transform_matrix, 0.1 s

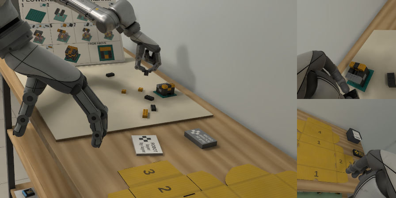R 492 -400 280, 0 0 -100, 100 0 0, 104, tips 9 -10 133, 25 112 135, 7 113 135, -11 113 131. L 630 483 82, 1 -5 -100, -100 1 -1, 2, tips 17 -37 123, 19 -62 124, 7 -49 68, -11 -47 60. Base. Camera 619 -997 598, 2 92 -39, 100 2 8
right matrix: 0.000 1.000 -0.002 0.492 1.000 0.000 -0.002 -0.400 -0.002 -0.002 -1.000 0.280; gripper: 0.104; thumb: 0.009 -0.010 0.133; index: 0.025 0.112 0.135; middle: 0.007 0.113 0.135; ring: -0.011 0.113 0.131
left matrix: -0.009 -1.000 0.007 0.630 -0.999 0.009 -0.050 0.483 0.050 -0.008 -0.999 0.082; gripper: 0.002; thumb: 0.017 -0.037 0.123; index: 0.019 -0.062 0.124; middle: 0.007 -0.049 0.068; ring: -0.011 -0.047 0.060
base: 0.000 0.000 0.000

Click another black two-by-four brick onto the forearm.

right matrix: 0.000 1.000 -0.001 0.493 1.000 0.000 -0.001 -0.399 -0.001 -0.001 -1.000 0.280
left matrix: 0.283 -0.959 0.032 0.645 -0.958 -0.284 -0.044 0.474 0.052 -0.019 -0.998 0.081; gripper: 0.000; thumb: 0.018 -0.046 0.119; index: 0.020 -0.054 0.120; middle: 0.007 -0.048 0.068
